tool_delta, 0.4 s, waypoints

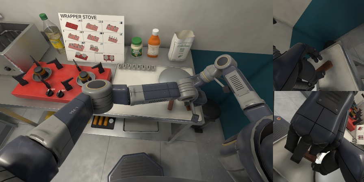R 273 602 356, 1 100 0, -99 1 -15, 36, tips 15 21 124, 24 72 125, 6 72 125, -10 40 66, -21 39 60. L 280 586 294, -3 98 21, -99 0 -14, 30, tips 15 -25 124, 24 -69 126, 7 -70 125, -10 -41 66, -21 -39 59. Base. Head -7 57. Camera 665, 0 84 54, 100 0 0

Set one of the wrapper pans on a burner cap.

R500499526499500500500t500500500m500500500r500500499l500500500 L507496526500500500501t500500500r500500500l500500500 B500500500
